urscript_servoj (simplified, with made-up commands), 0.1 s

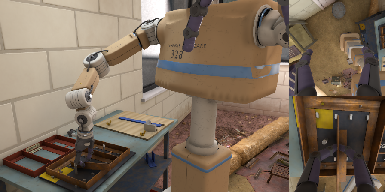R joints 62 24 -100 65 -67 -25 -71, 386 -310 887, 2 -22 -98, -93 -37 6, 0, tips 0 -4 143, 0 8 145. L joints 145 15 -146 69 -84 60 -151, 425 332 1386, 0 0 -100, 0 -100 0, 126, tips 0 75 146, 0 -74 147. Torso joints 712. Base. Camera 703 484 1391, -61 -75 -25, -77 64 -1
right: servoj([1.0763, 0.4213, -1.7395, 1.1262, -1.1651, -0.4293, -1.2423])
right: rq_move(255)
right: set_thumb([0.000, -0.004, 0.143])
right: set_index([0.000, 0.008, 0.145])
left: servoj([2.5258, 0.2693, -2.5526, 1.2001, -1.4674, 1.0391, -2.6374])
left: rq_move(0)
left: set_thumb([0.000, 0.075, 0.146])
left: set_index([0.000, -0.074, 0.147])
set_torso([0.712])
set_base([0.000, 0.000, 0.0000])

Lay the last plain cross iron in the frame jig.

right: servoj([1.0963, 0.4231, -1.7405, 1.1779, -1.2303, -0.4849, -1.1648])
right: set_thumb([0.000, 0.022, 0.126])
right: set_index([0.000, -0.034, 0.114])
left: servoj([2.5323, 0.2757, -2.5504, 1.2079, -1.4697, 1.0361, -2.6373])
set_base([0.000, 0.000, 0.0004])
